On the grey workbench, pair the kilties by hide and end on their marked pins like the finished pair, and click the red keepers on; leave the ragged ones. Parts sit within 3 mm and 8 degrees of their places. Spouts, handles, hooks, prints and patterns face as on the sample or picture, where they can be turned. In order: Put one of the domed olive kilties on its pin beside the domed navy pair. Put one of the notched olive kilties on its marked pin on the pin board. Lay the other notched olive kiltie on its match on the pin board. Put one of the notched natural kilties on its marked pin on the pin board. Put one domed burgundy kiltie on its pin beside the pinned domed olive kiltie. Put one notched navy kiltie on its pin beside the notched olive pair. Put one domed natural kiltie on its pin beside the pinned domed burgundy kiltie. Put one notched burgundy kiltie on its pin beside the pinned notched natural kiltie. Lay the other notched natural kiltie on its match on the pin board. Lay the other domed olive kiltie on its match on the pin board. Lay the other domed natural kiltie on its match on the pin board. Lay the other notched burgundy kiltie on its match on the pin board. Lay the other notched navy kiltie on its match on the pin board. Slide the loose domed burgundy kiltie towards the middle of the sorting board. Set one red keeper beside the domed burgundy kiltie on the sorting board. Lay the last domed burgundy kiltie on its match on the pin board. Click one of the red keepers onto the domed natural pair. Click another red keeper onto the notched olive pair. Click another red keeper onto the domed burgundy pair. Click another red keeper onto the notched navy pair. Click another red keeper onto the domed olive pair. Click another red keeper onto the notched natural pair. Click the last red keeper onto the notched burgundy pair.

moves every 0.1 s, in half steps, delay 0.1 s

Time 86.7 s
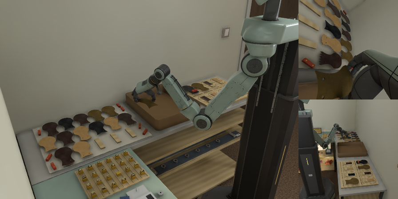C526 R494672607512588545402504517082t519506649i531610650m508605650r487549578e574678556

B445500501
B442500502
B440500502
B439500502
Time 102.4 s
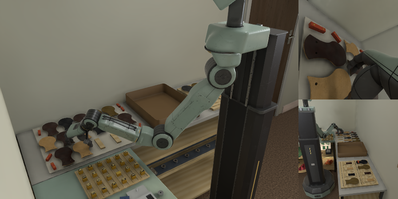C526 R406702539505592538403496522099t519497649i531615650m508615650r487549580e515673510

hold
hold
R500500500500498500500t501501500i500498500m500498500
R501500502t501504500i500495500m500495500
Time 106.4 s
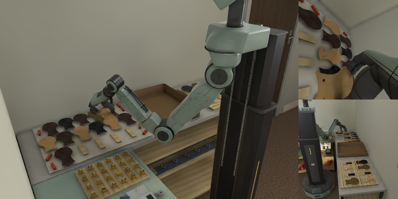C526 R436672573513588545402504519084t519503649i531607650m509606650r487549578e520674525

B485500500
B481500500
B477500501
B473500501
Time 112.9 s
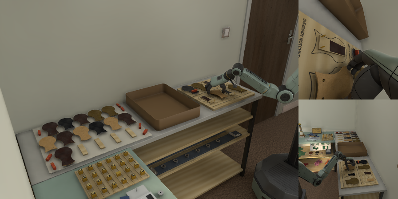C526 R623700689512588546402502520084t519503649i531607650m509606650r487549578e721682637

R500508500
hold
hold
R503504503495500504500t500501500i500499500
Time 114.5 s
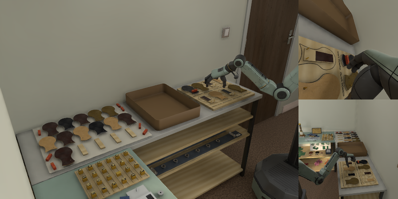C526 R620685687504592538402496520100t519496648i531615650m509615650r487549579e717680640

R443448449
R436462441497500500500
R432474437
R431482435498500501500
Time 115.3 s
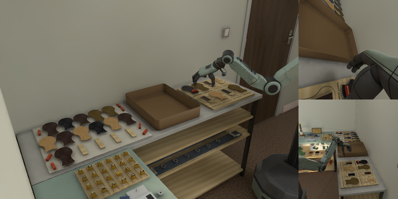C526 R592672660506593536402497522099t519497648i530615650m509615650r487549579e693664631

R436500441497500503500
R447500451
R463500466
R481500482
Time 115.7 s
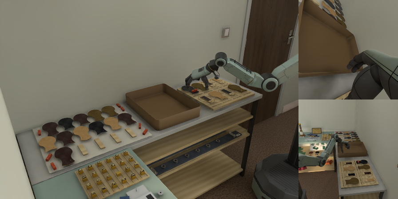C526 R579672648505594535403497522099t519497648i531615650m509615650r487549579e684655625

hold
hold
hold
hold
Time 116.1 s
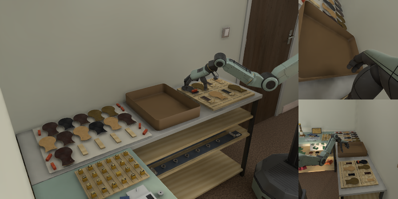C526 R578672647505594535403497522099t519497648i530615650m509615650r487549579e683654624

B502500500
B506500500
B511500500
B515500500
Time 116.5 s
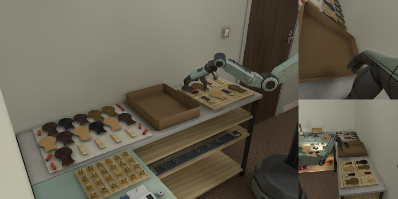C526 R576672646504594535403496522099t519497648i530615650m509615650r487549579e682654623

B519500500
B523500500
B527500500
B530500500
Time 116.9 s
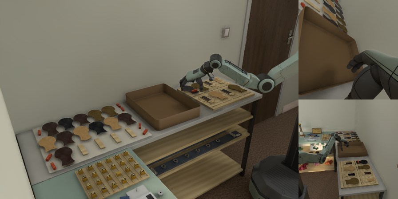C526 R569672641504594535403496522099t519497648i530615650m509615650r487549579e676654619

B534500500
B538500500
B541500500
B545500500
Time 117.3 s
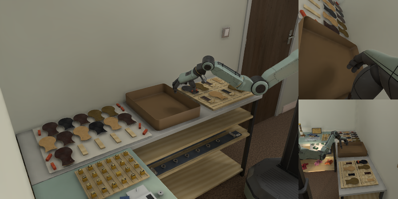C526 R555672632504594535403497522099t519497648i530615650m509615650r487549579e663654611

B548500500
B550500500
B553500500
B556500500
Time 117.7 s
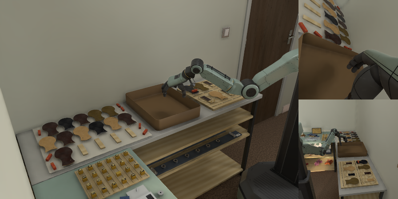C526 R537672620505594535402497522099t519497648i530615650m509615650r487549579e645654599

B558500500
B559500500
B561500500
B563500500
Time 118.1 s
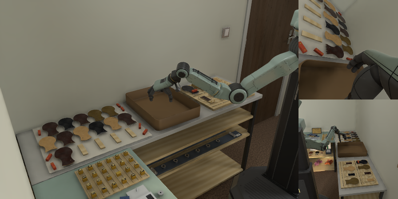C526 R515672606505594535402497522099t519497648i530615650m509615650r487549579e624654585

B564500500
B565500500
B565500500
B565500500
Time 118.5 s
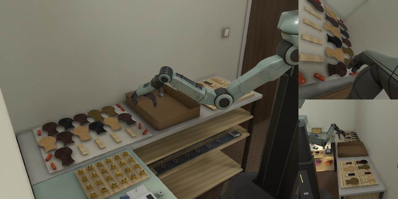C526 R490672590505594535403497522099t519497648i530615650m509615650r487549579e599654570

B566500500
B566500500
B565500500
B564500500
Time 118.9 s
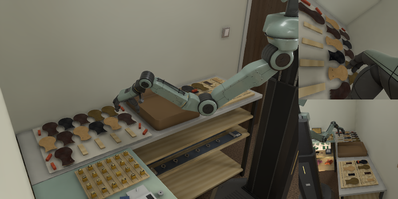C526 R466672575505594535403497522099t519497648i530615650m509615650r487549579e575654554

B563500500
B562500500
B560500500
B558500500
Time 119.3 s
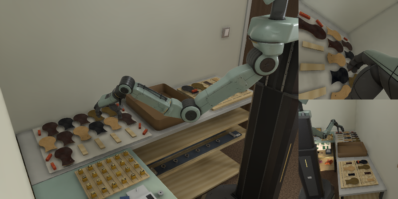C526 R442672559505594535403497522099t519497648i530615650m509615650r487549579e551654539

B556500500
B554500500
B552500500
B549500500
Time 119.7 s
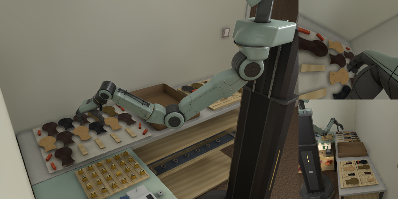C526 R421672546505594535403497522099t519497648i530615650m509615650r487549579e529654525

B545500500
B542500500
B539500500
B536500500
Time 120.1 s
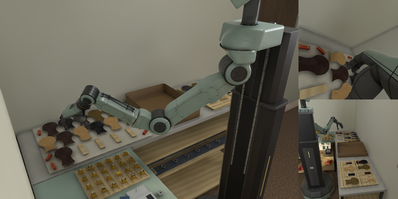C526 R406672536505594535403497522099t519497648i530615650m509615650r487549579e512654514

B532500501
B528500501
B524500500
B520500500
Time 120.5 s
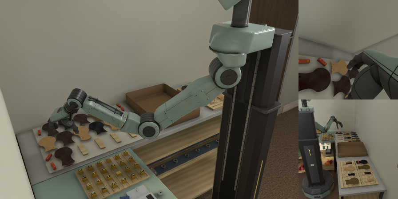C526 R393672527505594535402497522099t519497648i530615650m509615650r487549579e500654506

B516500500
B512500500
B507500500
hold
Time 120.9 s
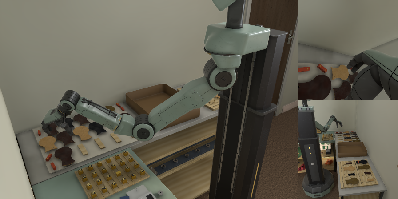C526 R388672524505594535402497522099t519497648i530615650m509615650r487549579e494654502

hold
R498522510
R492552515
R491580513
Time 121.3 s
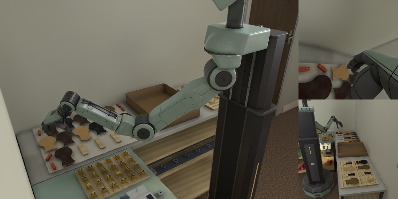C526 R387674524504594535402496522099t519497648i530615650m509615650r487549579e493655502

R494594508
R500600503
R501592502
R503572500
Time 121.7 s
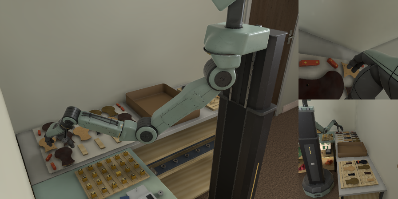C526 R386696527505594535402497522099t519497648i531615650m509615650r487549579e497659503

R500548500
R500526500
R502508499
R502500499500502500500
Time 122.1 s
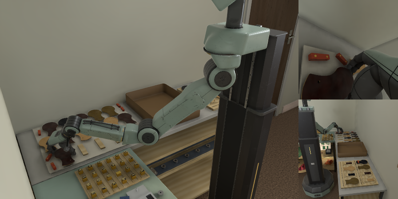C526 R386705527505594535402497522099t519497648i530615650m509615650r487549579e499661503

hold
hold
hold
hold
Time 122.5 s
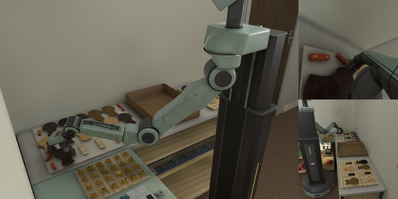C526 R386705527505594535403497523099t519497648i531615650m509615650r487549579e499661502

R499500498t500505500i500495500m500496500
Rt500506500i500494500m500495500
R499500498t500506500i500494500m500495500
Rt500505501
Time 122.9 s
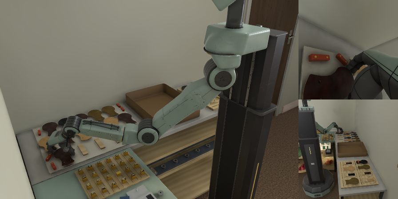C526 R385705526505594535403497523091t519501648i530611650m509611650r487549579e499660502

Rt500508501i500496501m500497500r500500497
Ri500496501
Rt501509501i500494501m500497500r500500496
Rt501507500r500500497
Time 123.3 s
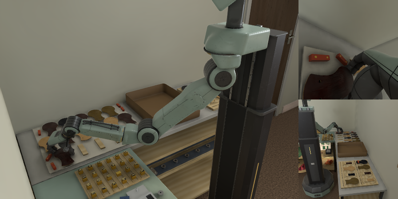C526 R385705526505594535403497523086t519504649i530611650m509608650r487549577e499660502

Ri500494500r500500497
Rt501505500i500494500m500498500r500500497
Rt501502500i500496500r500501497
R500498500
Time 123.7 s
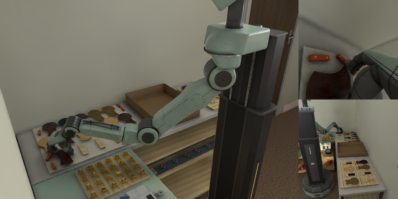C526 R385705526505594535403497523081t519507649i531608650m508606650r487549573e499660502

R500494500t500501500m499500500
R500486500t500501500m500501500r500500502
R500476500t500499500i500499500r500499504
R500454500m500501500r500499505
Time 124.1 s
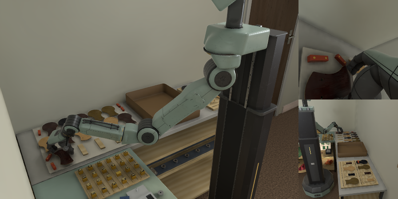C526 R385704526505594535403497523082t520506649i531608650m508606650r487550572e498660502

R503432503t500501500
R512414514500498500500r500500503
R524408527500498497500
R539418545
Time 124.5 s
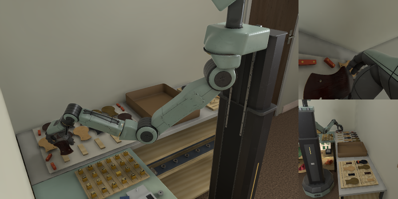C526 R387687528504594535402496522085t519504649i531609650m508607650r487549577e497659503

R552434561500500497500
R563454573
R567468577500500497500
R569482580500500494500
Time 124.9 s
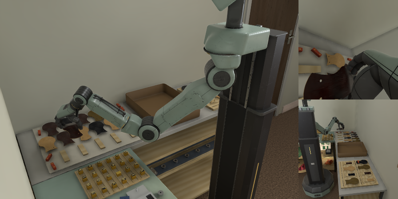C526 R399674542505593535402497521085t519504649i531609650m508607650r487549578e500661509

R571490582
R572496580
R573500582500500497500
R571500582
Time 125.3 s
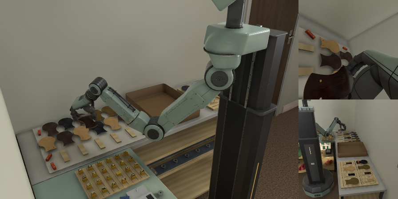C526 R415672560507593535402499521085t519504649i531609650m508607650r487549578e507667518

R571500582499500496500
R572500580
R571500579502500496500
R571500579
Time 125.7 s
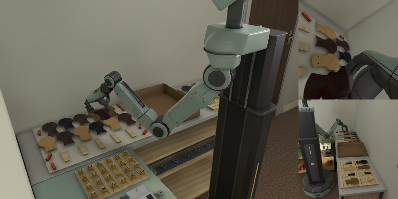C526 R431672578508593535402501520085t519504649i531609650m508607650r487549578e515671527

R571500579500500497500
R571500579
R571500582500500497500
R569498580
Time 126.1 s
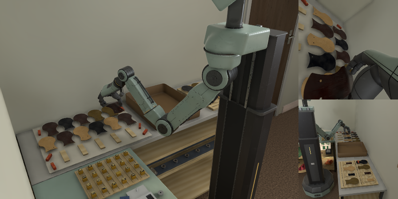C526 R444672594509593535402502520085t519504649i531609650m508607650r487549578e523672536

R571498579500500497500
R571500579502500496500
R571500579
R571500579500500497500
